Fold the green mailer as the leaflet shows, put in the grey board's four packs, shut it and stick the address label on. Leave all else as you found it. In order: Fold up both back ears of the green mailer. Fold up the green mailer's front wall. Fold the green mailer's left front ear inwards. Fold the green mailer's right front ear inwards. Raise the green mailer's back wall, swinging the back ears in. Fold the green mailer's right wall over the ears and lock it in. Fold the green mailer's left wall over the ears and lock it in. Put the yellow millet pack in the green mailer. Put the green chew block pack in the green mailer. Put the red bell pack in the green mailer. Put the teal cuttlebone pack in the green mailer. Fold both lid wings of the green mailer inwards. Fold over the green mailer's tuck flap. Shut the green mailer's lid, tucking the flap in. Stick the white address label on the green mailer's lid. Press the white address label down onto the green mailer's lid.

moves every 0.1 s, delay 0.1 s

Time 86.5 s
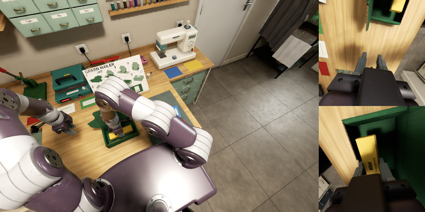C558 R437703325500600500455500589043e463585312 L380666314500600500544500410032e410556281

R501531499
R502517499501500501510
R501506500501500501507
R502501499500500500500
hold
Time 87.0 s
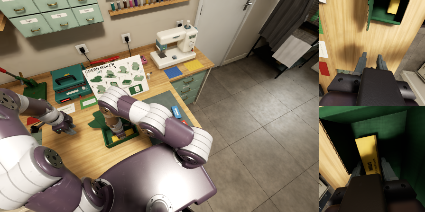C558 R437715325500600500455500589050e462593313 L380667314500600500544500410032e410556281

R501496500
R500479500
R502460500500501500500
R511448504
R523448510500501500540
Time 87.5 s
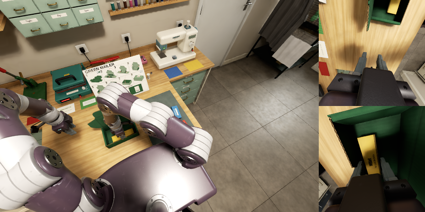C558 R438704325500600500456500590050e466580312 L380667314500600500544500410032e410556281

R540464519500502500540
R555484527500502499535
R563494531499501499500
R564496531499501499500
R564497530500502499500
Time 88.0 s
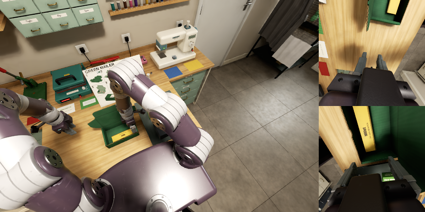C558 R462691338499600500458500591094e483567324 L380667314500600500544500410032e410556281

R561497532500502500500
R546497539499503504500
R529498546497505508500
R518499545497505510500
R509499536497504509500
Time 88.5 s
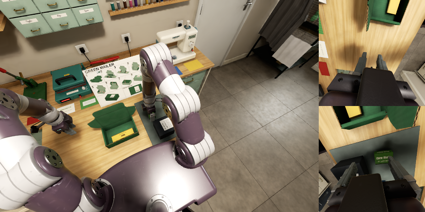C558 R486690359491600496463500593094e503568340 L380666314500600500544500410032e409556281

R503499523498503506500
R501499510
hold
hold
hold
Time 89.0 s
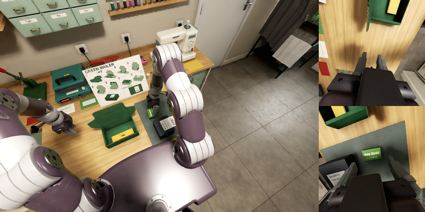C558 R487690367484598494466500594094e507570342 L380666314500600500544500410032e409556280

R501513499
R501528499
R500540499
R500545499
R501537498
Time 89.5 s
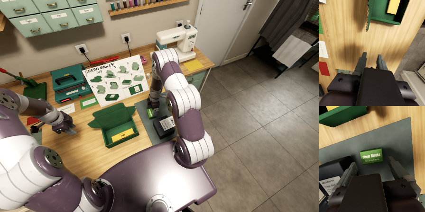C558 R487703367484599494466501594094e505584348 L380666314500600500544500410032e409556281

R501522499501500500475
R501509499
hold
R500502499
R500499499
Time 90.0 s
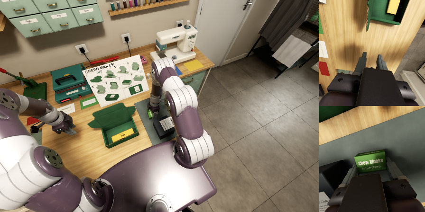C558 R487711367484599494466500594076e504589349 L380666314500600500544500410032e409556281

R500486499502500497500
R500470498503502493490
R499459492503508489500
R498459483503518488500
R497472475501533491500
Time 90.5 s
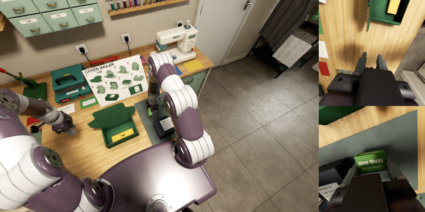C558 R487701366493600498471500596076e501578344 L380666314500600500544500410032e409556280

R496486470500546496500
R493495469500553499500
R486498470500551500500
R470499469499543500500
R453500470499534500500
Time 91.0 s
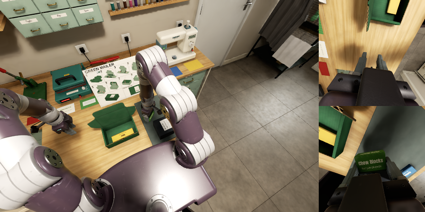C558 R481693350500600501556499583076e490569332 L380666314500600500544500410032e409556281

R443500473500529500500
R439500477501527501500
R438502486505521505500
R440503495509513507500
R453503501510506507500
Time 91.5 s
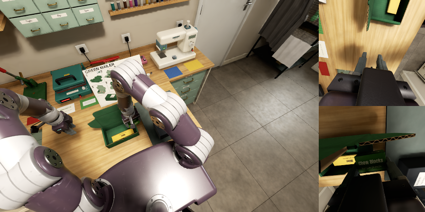C558 R454694339500600504587498550076e476572321 L380667314500600500544500410032e410556281

R469502503509502506500
R485500502
R495498501
hold
hold
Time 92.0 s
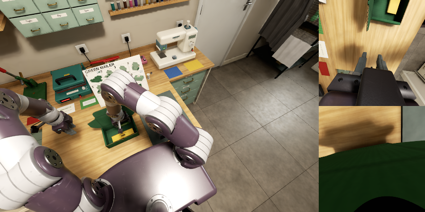C558 R439695340493599515589500545076e470576315 L380666314500600500544500410032e410556281

R498511499501500500500
R496524498501501500500
R497535498
R499540499
R501532499
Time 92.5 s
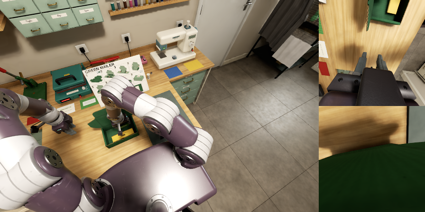C558 R437704339493599516590499544076e467585315 L380666314500600500544500410032e410556281

R501518500500500501510
R501506500500500501504
R502501499
hold
R501496499500499500500
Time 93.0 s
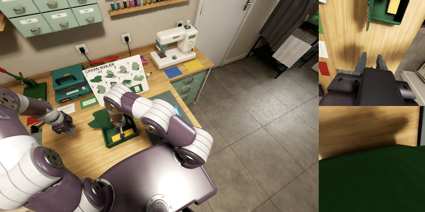C558 R437714339493598516590500544080e465593316 L380666314500600500544500410032e410556281

R502480497499495499500
R505462493498491498500
R515450489497486498500
R528449486497483497500
R546465484497483496500
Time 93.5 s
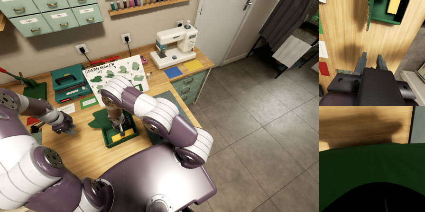C558 R441697336493599512582499558080e471574315 L381667314500600500544500410032e410556281

R561485484496484496495
R568495484496484496500
R569497483496484496500
R570497481496485496500
R570498482497484496500
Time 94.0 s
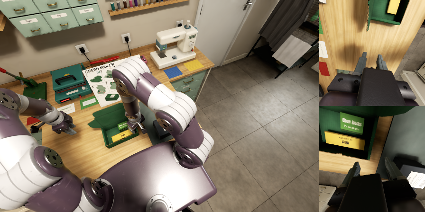C558 R472690328496600504561499579075e488564316 L380667314500600500544500410032e410556281

R570498489497481497500
R570498498498478499500
R567499511499473502500
R563500522499468504500
R562500527500466505500
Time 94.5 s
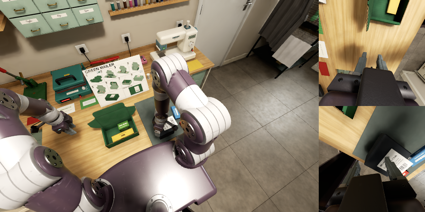C558 R504690328495600500529501596075e511563320 L380666315500600500544500410032e409556281

R561500528501466505500e561501534 Le500501500
R556499526501469505500
R550499523501473504500
R544500521501476503500e542503520 Le500501500
R535500517501481502500
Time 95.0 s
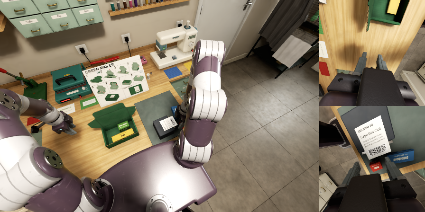C558 R536690343485599494467501594075e545564341 L380667314500600500544500410032e409557281

R526500511501486502500
R514500504
R505499501500498499500
hold
hold
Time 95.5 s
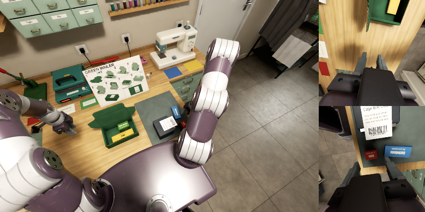C558 R546691347485598492452500588075e551566342 L380667314500600500544500410032e409557281

hold
R500513498
R500528497
R500540497
R501546497500499500500
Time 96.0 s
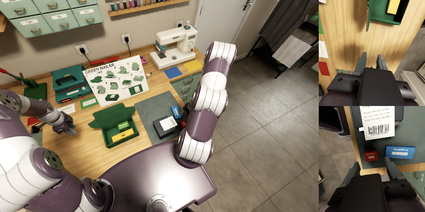C558 R546699347485598491452500588075e553576346 L380667314500600500544500410032e409557281

R501537496
R501521497501500500470
R501508499
hold
hold
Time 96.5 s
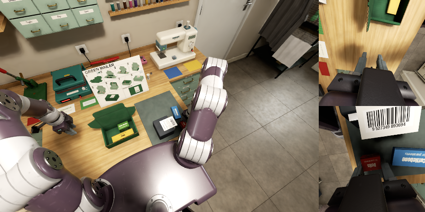C558 R546713346485598491451500587049e554587347 L380667314500600500544500410032e409557281

R500498500501500499500
R500484499502500497495
R500466499504500494500
R496451496505500490500
R488445492505503488500
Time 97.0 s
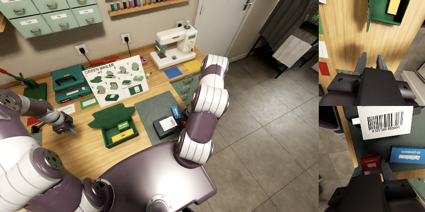C558 R546703346491600496451499587049e547574340 L380667314500600500544500410032e409557280

R469461483503515492500
R451483474500526498500
R443496470499531500500
R442499469499531501500
R441499469500531501500
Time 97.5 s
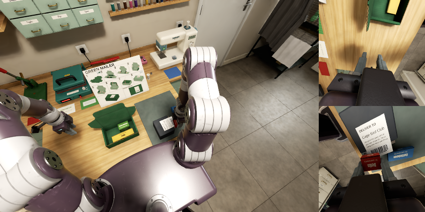C558 R525690335502600501488500599049e522563324 L380667314500600500544500410032e409557281

R442499470500531501500
R441500469500531502500
R441500471499530502500
R439501480499528502500
R440503490499525501500
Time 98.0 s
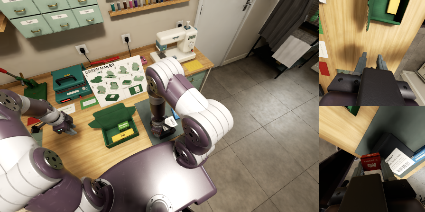C558 R493690321501600501542498591049e496564313 L380667315500600500544500410032e409557281

R455503497499518501500
R473503501500510502500
R482502503500506502500
R484501502500505501500
R483501503500505500500
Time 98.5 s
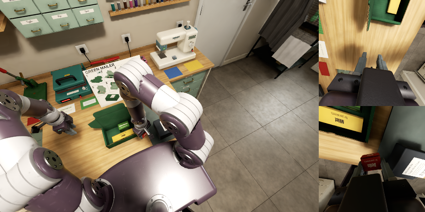C558 R474691320500600500563500577048e480565314 L380667314500600500544500410032e410557281

R482501504500505500500
R482501504501505501500
R476501505501507501500
R466502506500511501500
R459504507499513500500
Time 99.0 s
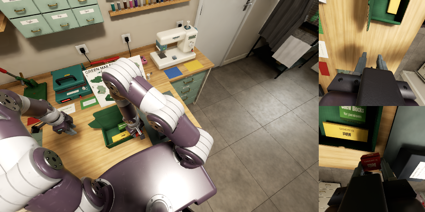C558 R463692322501600502572498569048e473567314 L380667314500600500544500410032e410557281

R450505509499515501500
R442505512500517501500
R437505513504515503500
R438506513509510506500
R449505510511506507500
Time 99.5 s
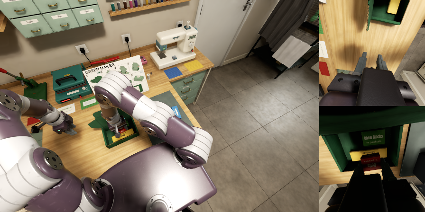C558 R433695328500600504588499548049e464579310 L380668314500600500544500410032e410557280

R463503507510502507500
R480501504507500505500
R493499502
hold
hold
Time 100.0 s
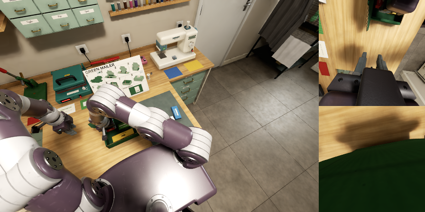C558 R419697331492599515590500544048e461583307 L381667314500600500544500410032e410557281

hold
hold
R502499500
R503499500
hold
R502499500
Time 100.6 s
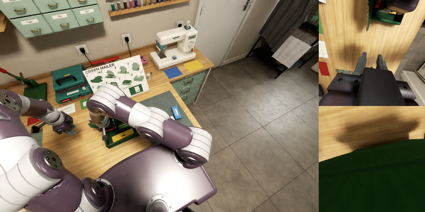C558 R419697331492599515590500545048e461583307 L380667314500600500544500410032e410557281

hold
hold
R501511500
R501524501
R501535501
R501539500
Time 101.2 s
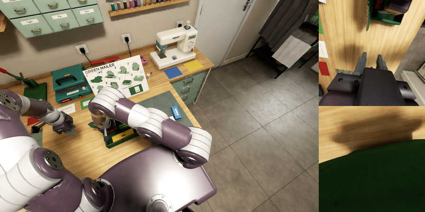C558 R419704331493599515590500544048e460587308 L380667314500600500544500410032e410557281

R502531499501500501500
R502518499501500501510
R501507499500500501508
R501499499500500500500
R502484497499500500500
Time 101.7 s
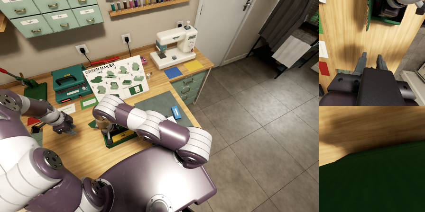C558 R419715331493599516590499544056e457599309 L380667315500600500544500410032e410557281

R504464495498501500500
R512449494497502499500
R522447496496502498500
R540462504496501498500
R556482513496501498516
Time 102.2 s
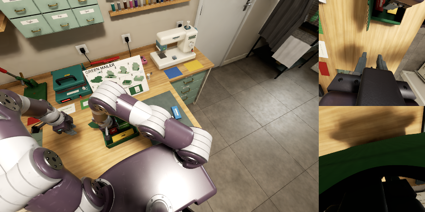C558 R429693330494599511591500543056e465577309 L381667315500600500544500410032e410557281

R563493517496502498500
R565497518496502498500
R565497518496502498500
R564496518497502497500
R564496517497502497500
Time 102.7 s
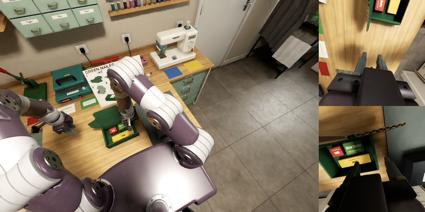C558 R462691340497600504592501540072e479568323 L380667314500600500544500410032e410557281

R564497518497502498500
R564498520497502498500
R563498523498502498500
R562499525499503499500
R561499527499504500500
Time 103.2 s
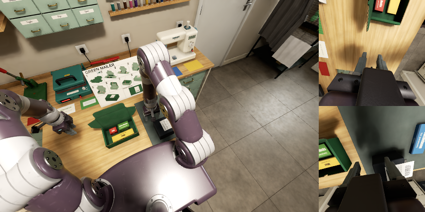C558 R491691350500600500593500537072e496565336 L380667314500600500544500410032e410557280

R559500527500504500500
R560500528500504499500
R560501527500504499500
R558500527501503499500
R546500521501503499500
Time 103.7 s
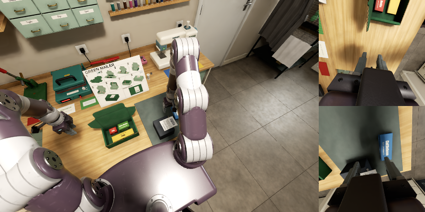C558 R522691366499600500595501530072e522567346 L380667314500600500544500410032e409557280

R531499513
R516499506
R506499501
hold
hold
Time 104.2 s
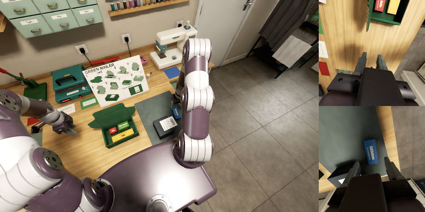C558 R533691371500600500596500528072e533568348 L380667314500600500544500410032e409557280

hold
hold
R499499499
hold
hold
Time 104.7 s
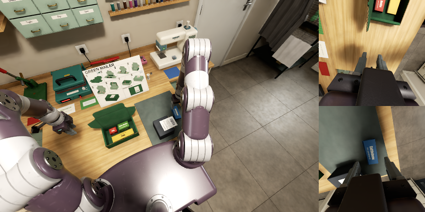C558 R533691371500600500596500528072e532568348 L380667314500600500544500410032e409557280

hold
R499513499
R499528499500501500500
R499541500
R499545500
